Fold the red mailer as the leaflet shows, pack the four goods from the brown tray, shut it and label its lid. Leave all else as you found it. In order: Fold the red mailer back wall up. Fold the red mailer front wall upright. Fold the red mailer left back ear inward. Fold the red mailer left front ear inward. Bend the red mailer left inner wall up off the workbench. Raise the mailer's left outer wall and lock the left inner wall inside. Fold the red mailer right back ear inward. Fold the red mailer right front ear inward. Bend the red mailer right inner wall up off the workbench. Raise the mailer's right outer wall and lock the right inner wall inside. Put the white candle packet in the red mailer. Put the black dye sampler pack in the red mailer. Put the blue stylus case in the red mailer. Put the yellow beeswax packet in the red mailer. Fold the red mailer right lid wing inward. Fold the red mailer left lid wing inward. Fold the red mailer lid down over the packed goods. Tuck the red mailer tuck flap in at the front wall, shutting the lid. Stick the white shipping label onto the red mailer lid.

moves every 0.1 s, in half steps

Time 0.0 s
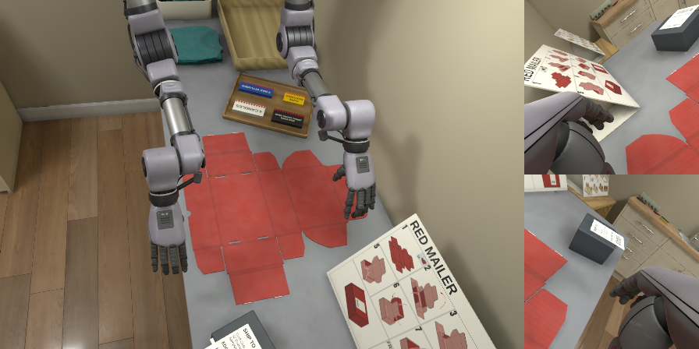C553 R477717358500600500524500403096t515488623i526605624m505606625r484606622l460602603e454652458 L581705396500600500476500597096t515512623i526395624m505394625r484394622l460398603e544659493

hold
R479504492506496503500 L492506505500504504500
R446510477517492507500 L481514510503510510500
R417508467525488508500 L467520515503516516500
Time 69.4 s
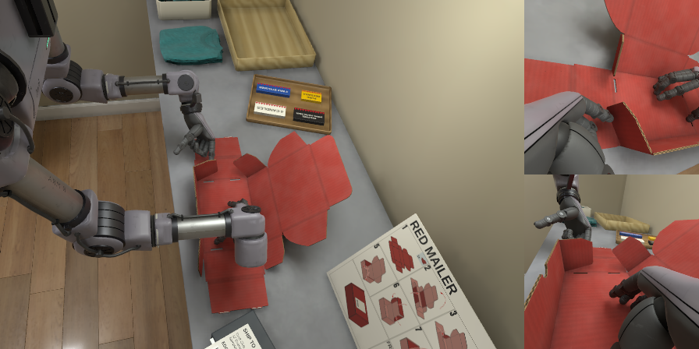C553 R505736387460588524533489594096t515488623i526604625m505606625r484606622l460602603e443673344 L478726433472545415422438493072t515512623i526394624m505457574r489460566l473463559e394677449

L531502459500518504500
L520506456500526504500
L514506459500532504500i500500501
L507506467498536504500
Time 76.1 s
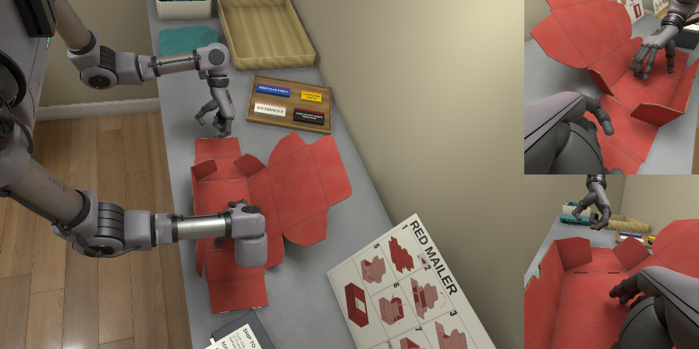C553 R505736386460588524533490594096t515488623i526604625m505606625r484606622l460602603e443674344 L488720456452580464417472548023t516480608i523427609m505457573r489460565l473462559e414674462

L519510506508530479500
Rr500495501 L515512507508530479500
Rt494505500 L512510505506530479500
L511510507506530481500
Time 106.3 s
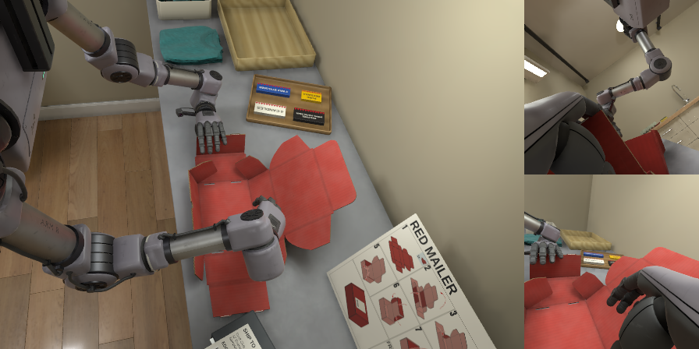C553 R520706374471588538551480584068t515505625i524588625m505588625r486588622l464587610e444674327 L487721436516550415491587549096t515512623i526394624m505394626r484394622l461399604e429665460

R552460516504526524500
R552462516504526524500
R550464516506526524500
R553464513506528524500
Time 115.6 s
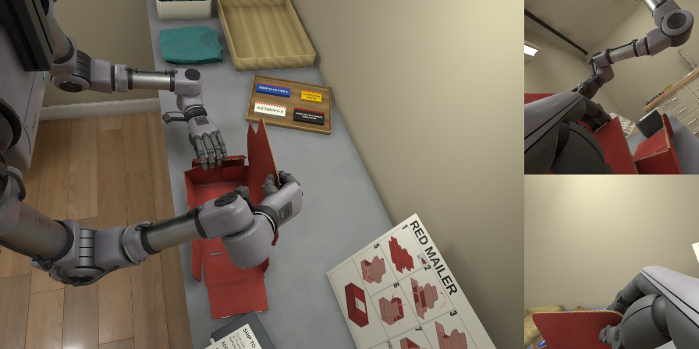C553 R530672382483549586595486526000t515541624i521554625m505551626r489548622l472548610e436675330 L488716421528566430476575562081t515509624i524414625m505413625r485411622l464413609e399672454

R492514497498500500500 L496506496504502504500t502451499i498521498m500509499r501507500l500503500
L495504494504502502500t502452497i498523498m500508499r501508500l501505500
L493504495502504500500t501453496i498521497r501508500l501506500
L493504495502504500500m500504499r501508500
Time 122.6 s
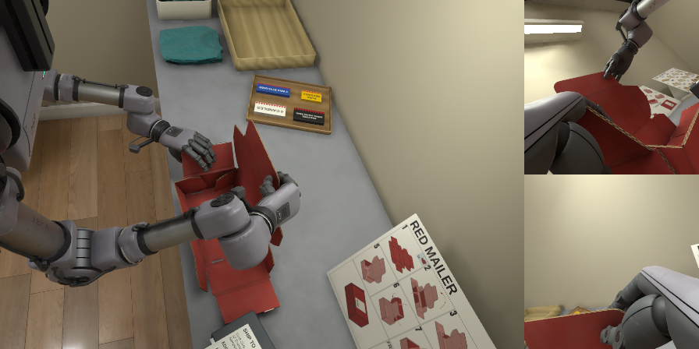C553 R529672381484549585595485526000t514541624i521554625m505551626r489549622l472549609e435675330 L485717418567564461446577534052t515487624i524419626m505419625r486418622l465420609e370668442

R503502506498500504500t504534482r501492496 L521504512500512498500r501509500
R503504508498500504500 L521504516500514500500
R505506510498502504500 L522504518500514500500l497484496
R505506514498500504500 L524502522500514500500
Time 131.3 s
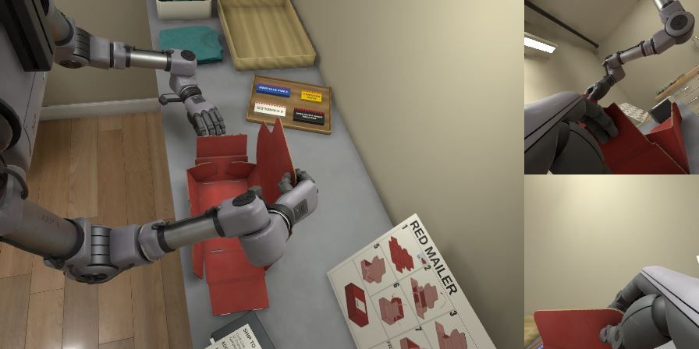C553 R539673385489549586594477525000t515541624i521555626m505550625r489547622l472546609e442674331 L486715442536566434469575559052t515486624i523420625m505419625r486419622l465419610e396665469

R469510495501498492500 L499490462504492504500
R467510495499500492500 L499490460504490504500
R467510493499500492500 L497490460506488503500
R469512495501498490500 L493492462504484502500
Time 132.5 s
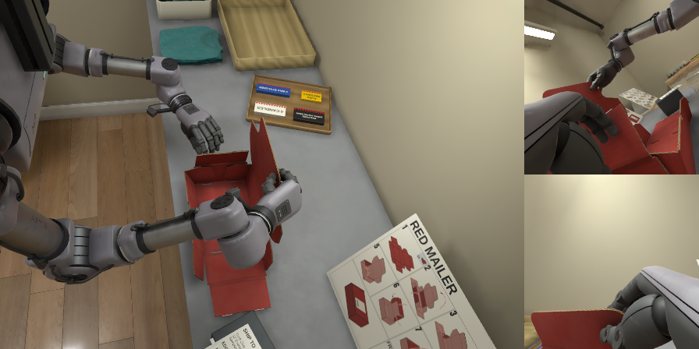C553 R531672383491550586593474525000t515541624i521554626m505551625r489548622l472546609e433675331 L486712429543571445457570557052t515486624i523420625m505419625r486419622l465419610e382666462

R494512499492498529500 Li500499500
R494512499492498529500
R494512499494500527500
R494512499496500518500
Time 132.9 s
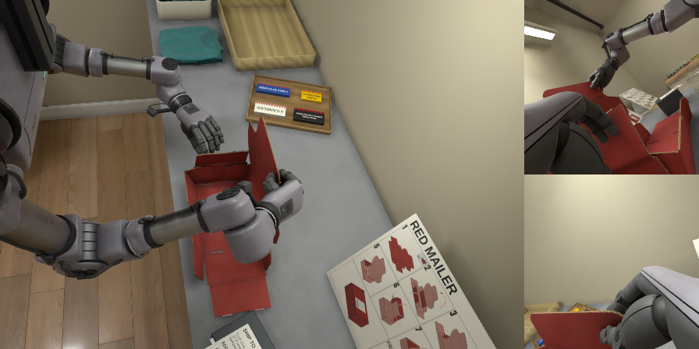C553 R530672383481550585596492526000t515541624i521553625m505551625r489549622l472547609e437674333 L486712429543571445457570557052t515486624i524420625m505419625r486419622l465419610e382666462

Li500499501
hold
hold
L496502496500492500500t500504500i500495500m500497500r500497500l499496500
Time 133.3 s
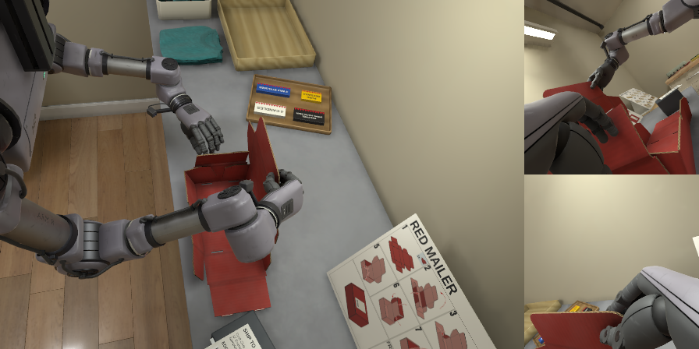C553 R530672383480550584596493526000t515541624i521553625m505551625r489549622l472547609e438674333 L486712429543571445457570557052t515486624i524420626m505419625r486419622l465419610e382666462

L493502495500484500500t500507500i501490499m500493500r499494500l499493500
L491502493500480500500t500510500i501486499m500490500r499491500l499494500
L493502491500480500500t500511500i502484498m500489500r499489500l499494499
L493502489500480500500t500511500i502483498m500489500r499489500l498491497
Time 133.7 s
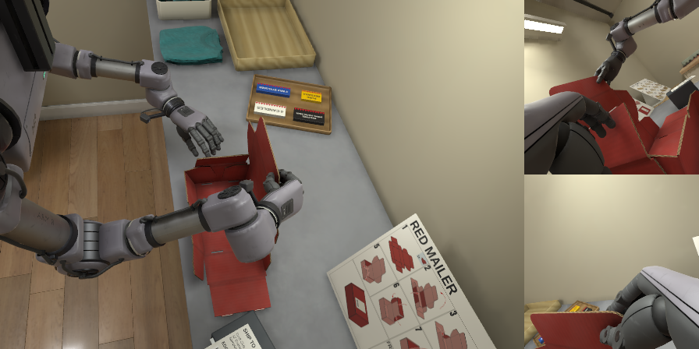C553 R530672383480550584596493526000t514541624i521553625m505551625r489549622l472547609e438674333 L485712428551571452449570550078t515498625i525403625m505408625r485407622l463411609e376665459

L491504487500480500500t500508500i501487498
L489504485500478500500i501492499
L491504485500478500500i500498500
L491504485500478500500i500502501
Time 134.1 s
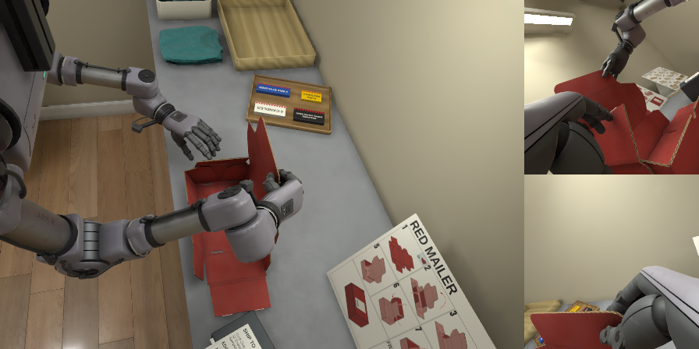C553 R530672383480550584596493526000t514541624i521553625m505551625r489549622l472547609e438674333 L483713426558571461441570541092t515504625i526393624m505402625r485402622l462405607e369665453

L488506483500476502500i500504501
Rt500534483i498476487m500488494r500494497 L486508479500476502500i500505501
L486508475500476502500i499506501
L488510475502476502500i499505501
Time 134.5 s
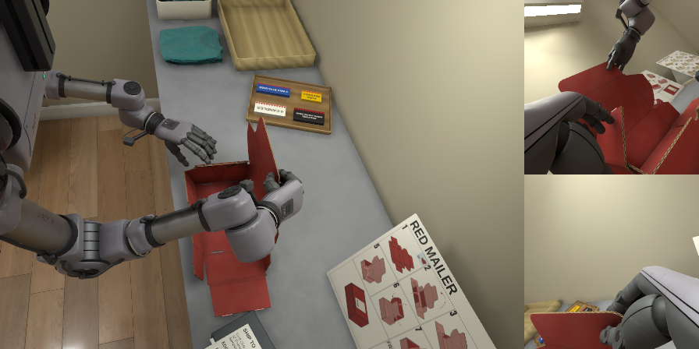C553 R530672383480550584596493526000t514540624i521553625m505551625r489549622l472547609e438674333 L481714422563572470435569530090t515504625i526398625m505402625r485402622l462405607e362665440

L490510475502478502500i500505501
L492510473500480502500
L495508470500482502500i500504500
L496506480
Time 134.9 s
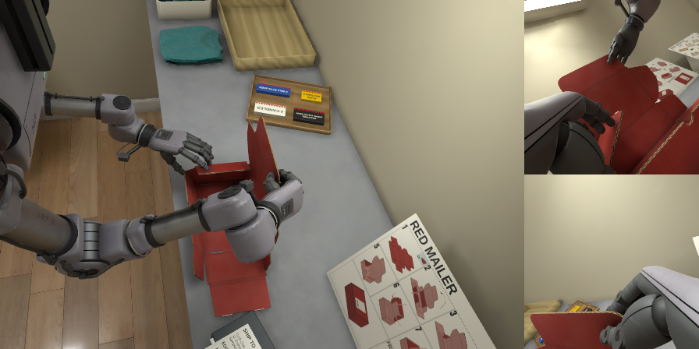C553 R530672383480550584596493526000t514540624i521553625m505551625r489549622l472547609e438674333 L480716416566573481430568519087t515504625i525403625m505402625r485402622l462405607e359665422

hold
L498502500500500500500
hold
Li500500501
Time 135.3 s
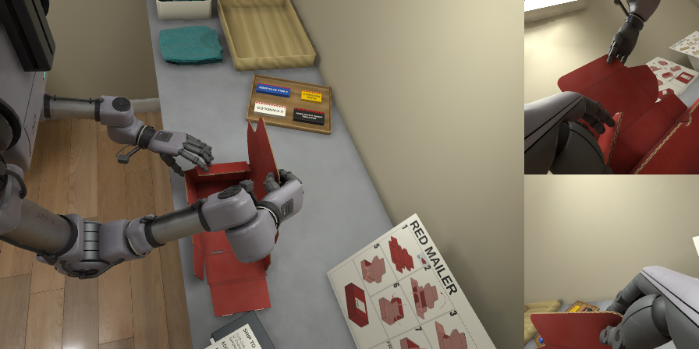C553 R530672383480550584596493526000t514540624i521553625m505551625r489549622l472547609e438674333 L480716416566573482430568519087t515504625i525403625m505402625r485402622l462405607e359665420

L498500498500498500500t500499500i500505501m500502500l500502501
R492514499500502500500 L499502494500488496500t500496500i499507500m500506500r500504500l501505502
R488514497500500496500 L499502490499478492500t500492500i499510500m500509500r501507500
R486514497499500494500t501534482i498477487l500498499 L499504490499480492500t500490500i500504500m500505500r501510500l501504502
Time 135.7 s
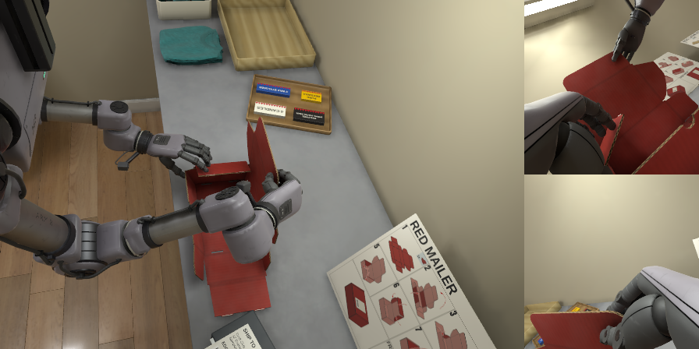C553 R530672383482550585596491526000t514540624i521553625m505551625r489549622l472547609e437674333 L481716415570571487430571513078t515501625i525409625m505408625r485406622l463409608e358664417

R488514497500500496500 L499504494499488492500t500496500i500505500m500505500r500504500l501504501
L504502498497496490500t500495500m500502500r500504500l501505501
L506500501497502490500i500504500r500504500l501503500
R494514499 L508502503499506490500t501493500i500505500m500503500r500505500l500500499
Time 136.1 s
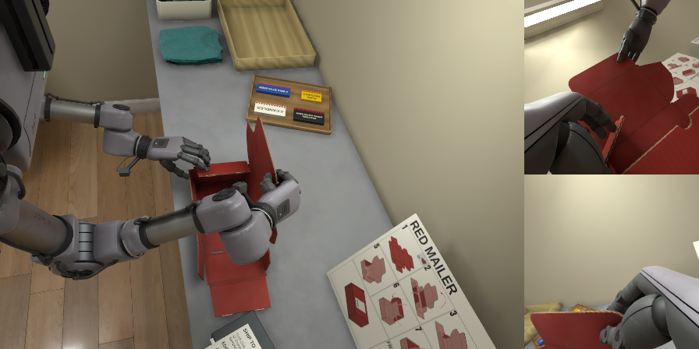C553 R529672383483550585596488526000t514541624i521553625m505551625r489548622l472546609e435675333 L482717415575565489435576509067t515494625i524413625m505412625r486414622l465419611e359665422

L508502503499508488500t500494500i500505500r501506500l500501498
L508502503497514486500t500494500i500505500m500504500r501506500l500501498
L508502505497518486500t500494500i500505500m500504500r500506500l501503498
L506500503t500494500i500505500m500504500
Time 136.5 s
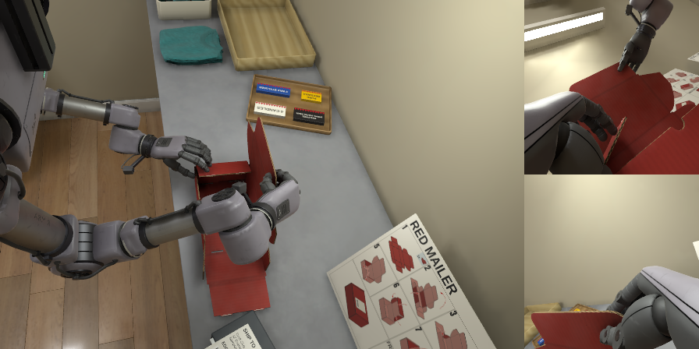C553 R529672383483550585596488526000t514541624i521553625m505551625r489548622l472546609e435675333 L484717416579558481444582514057t515490625i524418625m505417625r486421622l465421609e363667431

L502500500500504498500t500494500m500504500r500504500l501503500
Lt500494500i500505500m500503500
Lt500494500i500505500m500503500r500504500l501503500
Lm500503500l501503500
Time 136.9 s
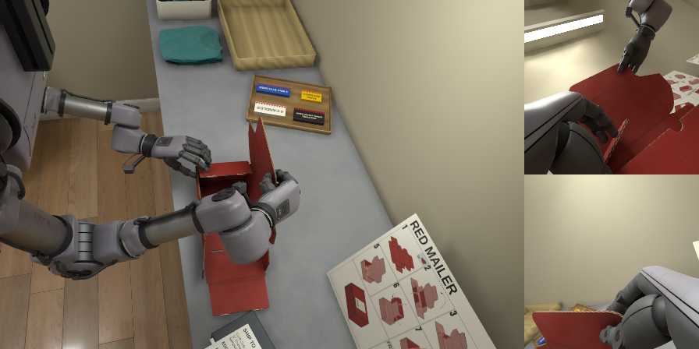C553 R529672383483550585596488526000t514541624i521553625m505551625r489548622l472546609e435675333 L484717416579558480444582514050t515487625i523422625m505421625r487425622l466424609e364667431

Lt500496500r500503499l501503500
Li500503500m500502500r500503499l501503500
Lm500502500r500503500
L500500498500506502500t500498500l500502500
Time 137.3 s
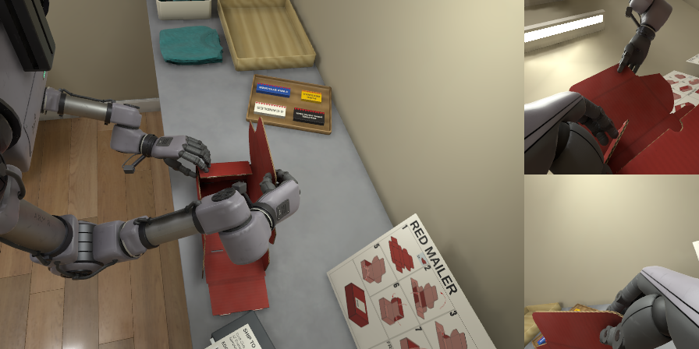C553 R529672383483550585596488526000t514541624i521553625m505551625r489548622l472546608e435675333 L484717415579558480444582514047t515486625i523424626m505423625r487428622l467428609e364667431

L502500496501514506500
L504502498503518510500i500501500
L504502498505520512500t500499500
L504502498505520512500
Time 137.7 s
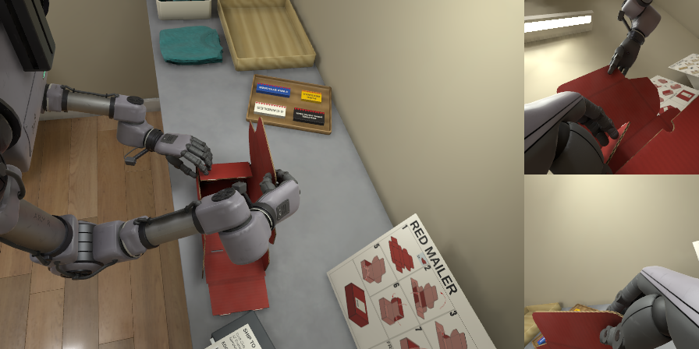C553 R529672383483550585596488526000t514541624i521553625m505551625r489548622l472546608e435675333 L485717415571564471441577524046t515486625i523424626m505424625r487429622l467429609e365668432

L506502497505518512500
L504504496507518511500
L504504496507518513500
L504504496507518513500
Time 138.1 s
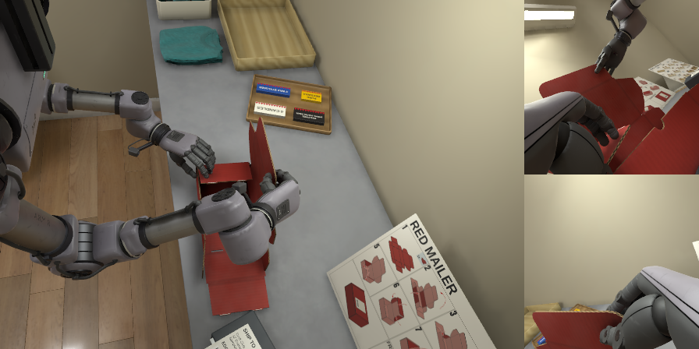C553 R529672383483550585596488526000t514541624i521553625m505551625r489548622l472546608e435675333 L485718414561571465438570536046t515486625i523425626m505424625r487429622l467429609e368669432

L504504498507518513500
L504504498509518511500
L504504498509518511500
L502506496511516513500t499500500
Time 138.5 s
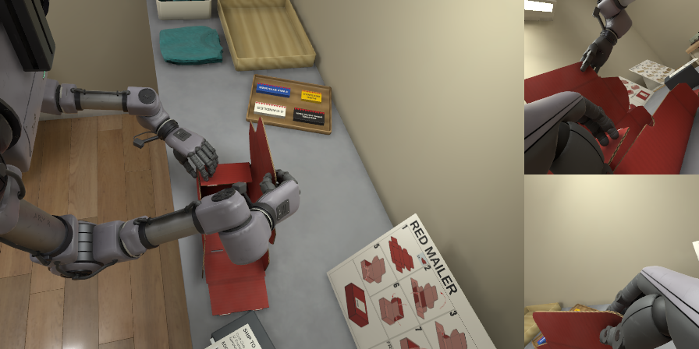C553 R529672383483550585596488526000t514541624i521553625m505551625r489548622l472546608e435675333 L486718413550578462438563547046t516485625i523425626m505424625r487429622l467429609e372671432

L502506496511516513500
L502508496511516515500
L502508498513514515500
L504508496515512515500
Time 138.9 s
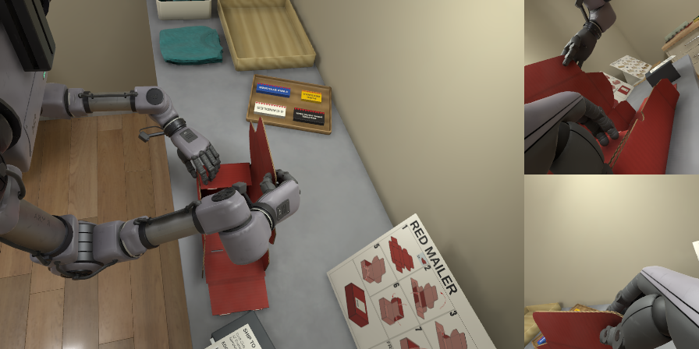C553 R529672383483550585596488526000t514541624i521553625m505551625r489548622l472546608e435675333 L486720413537586465438551559046t516485625i523425626m505424625r487429622l467429609e378673429

L504508496515510515500t499506500i501490500m500490500r499486500l498489501
L504508496513508515500r499485500l497485500
L504510496512508517500
L502510496512508519500t500494499i499509499m500509500r500500499l502512499
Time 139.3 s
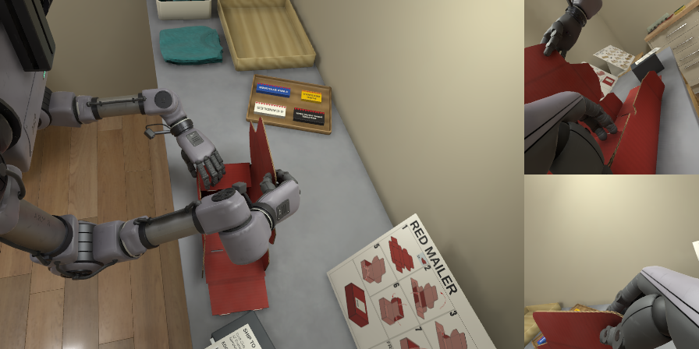C553 R529672383483550585596488526000t514541624i521553625m505551625r489548622l472546608e435675333 L486722412523593473437536569061t515491625i524416626m505414625r486415622l464415610e384675423

L502508496512508519500r500500499
L502506498507506515500i499509500
L500502498503502508500r500500501
Lt499497500r500500501
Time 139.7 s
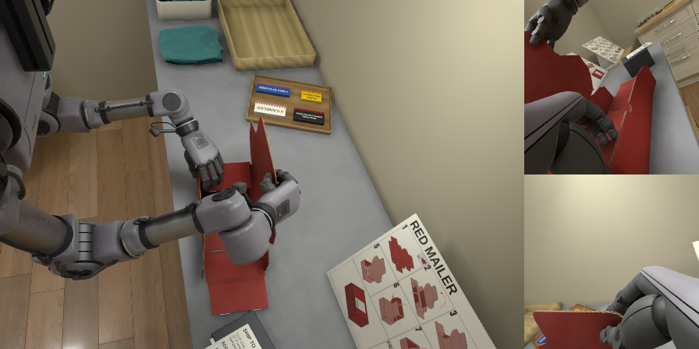C553 R529672383483550585596488526000t514541624i521553625m505551625r489548622l472546608e435675333 L486723412514596477436527572046t516486624i523426625m505424625r486416622l467430609e390676419

hold
hold
R492514499498500500500
R488514497500500498500 L496502500502500500500
R486512497500500496500 L494502501
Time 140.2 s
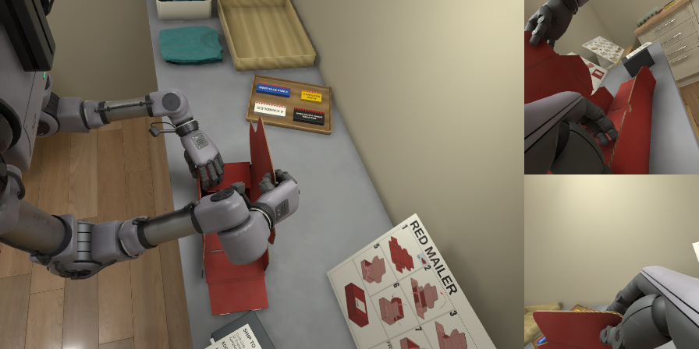C553 R528672383484550585596487526000t514541624i521553625m505551625r489548622l472546608e434675333 L486723412514596477436526572045t516485624i523427625m505424625r486416622l467431609e390676419

R484512495500500496500 L494504499502500502500
R488512497500500498500 L496506500503500508500
R492512497 L498510500505502514500
L502512500507502515500
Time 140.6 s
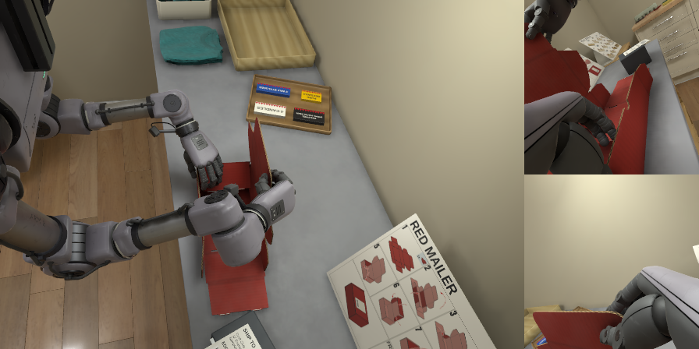C553 R526672382486550585595484526000t514541624i521553625m505551625r489548622l472546608e432675333 L485724412511597479435523573044t515484624i523427625m505424625r486416622l467431609e391676417

L502512500508502517500
L500514500508504519500
L500516500506504520500
L500512498503502516500
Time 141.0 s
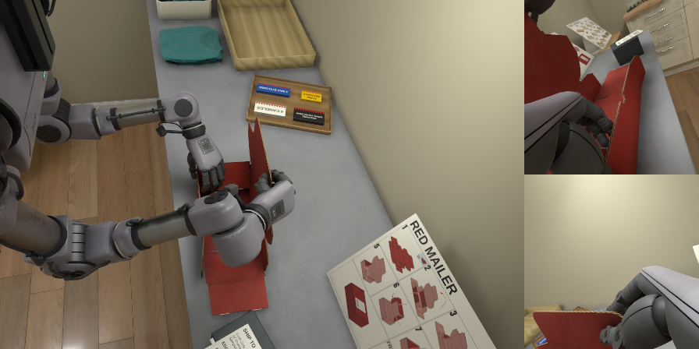C553 R526672382486550585595484526000t514541624i521553625m505551625r489548622l472546608e432675333 L486727413496599485435509575043t515484624i523427625m505425625r486416622l467430609e398677414

L498506500503502508500l499496501
Lt500508500i501488500m500489500r500498500l497484500
R496512498498500500500
Lt500499500i500498500m500499500r501506500l499498499
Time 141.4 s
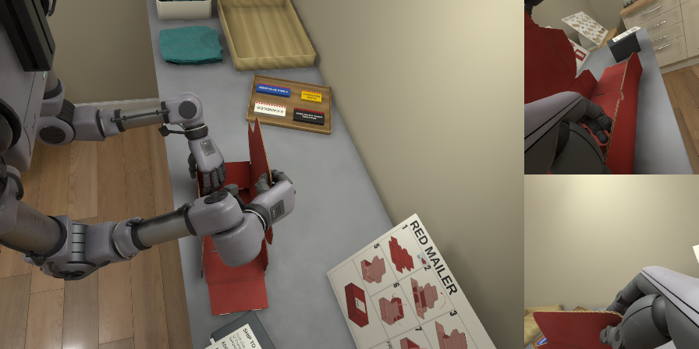C553 R526672382486550585595483526000t514541624i521553625m505551625r489548622l472546608e432675333 L485727413493599486436506576057t515489624i524418626m505417625r486414622l464416610e400677413

Lt500498500i500501500m500502500r500504500l500500499
Lt500502500i500499500m500499500r500501500l500498500
Lt500506500i501495500m500494500r500497499l499497500
Lt500506500m500495500r500496499
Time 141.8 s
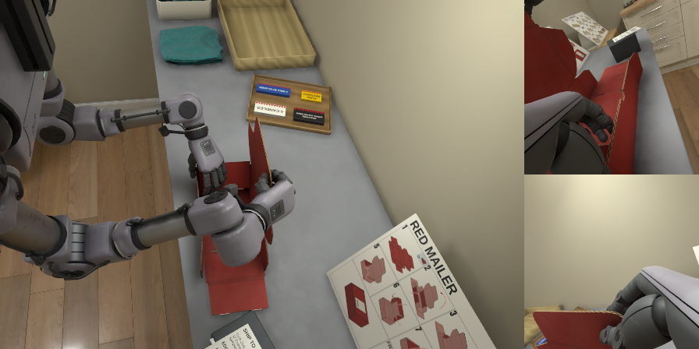C553 R526672382486550585595483526000t514541624i521553625m505551625r489548622l472546608e431675333 L485727413493599486436506576059t515491624i524416626m505416625r486416622l464415609e400677414

Lt500502500l500499500
Li500499500r500498500
hold
hold
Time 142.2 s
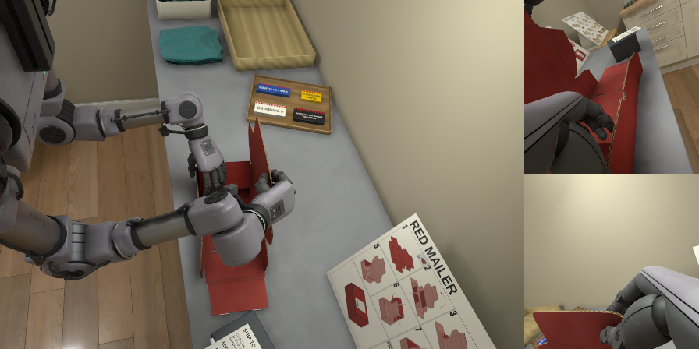C553 R526672382486550585595483526000t514541624i521553625m505551625r489548622l472546608e431675333 L485727413493599486436506576064t515493624i524414626m505414625r486412621l464414609e400677414

L496500504502504502500
L493500513506510503500r500501500
L492500519510514501500
L490498519510516497500
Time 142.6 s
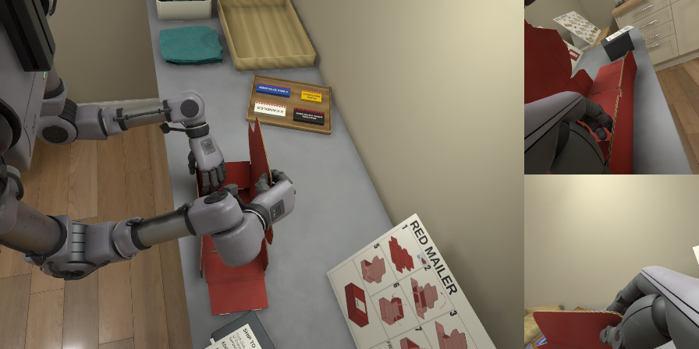C553 R526672382486550585595483526000t514541624i521553625m505551625r489548622l472546608e431675333 L485727415491599489439503580064t515493624i524414626m505414625r485411621l464413609e401677415

L493498517508518495500r500503501
L499500514506520495500r500504501
L505502510504520496500r500505501
L509502507504520496500r501506500
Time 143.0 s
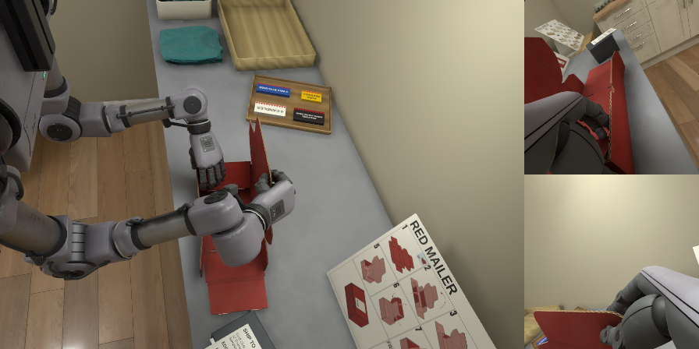C553 R526672382486550585595483525000t514541624i521553625m505551625r489548622l472546608e431675333 L485727418494600496453501588064t515493624i524414626m505413625r485411622l464414609e403677417

L510504503504522496500
L512504501502522496500r500505500
L510506497502522496500r500503500
L510506497502522496500
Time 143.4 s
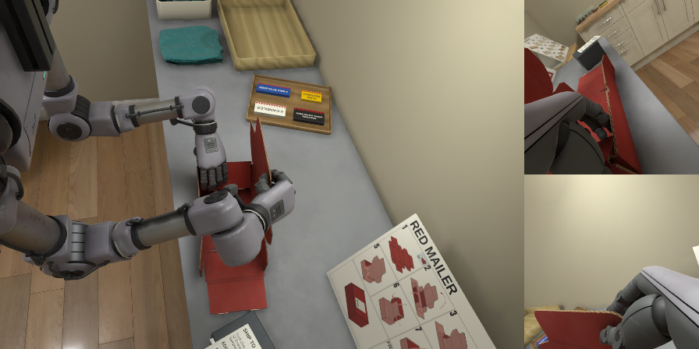C553 R526672382486550585595483525000t514541624i521553625m505551625r489548622l472546608e431675333 L487728419498600498469501595064t515493624i524414626m505413625r486416622l464414609e409677418

L512506495502522496500
L512502495502520496500
Rt502534483i498477488m500489495l500498499 L508502495502514496500r500499500
Lr500498500
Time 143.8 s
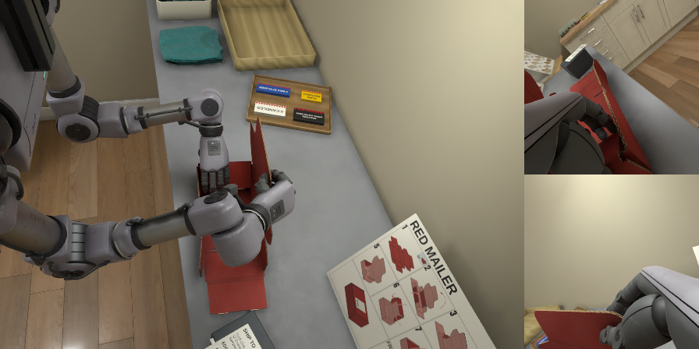C553 R526672382486550585595483525000t515541624i521553625m505551625r489548622l472545608e431675333 L490728418501600500483501599064t515493624i524414626m505413625r486416622l464414609e413677417

L498502498500502500500r500497500
hold
Lt500499500i500499500m500501500r500501500l500501500
L500502502t500496500m500504500r500505500l501505500
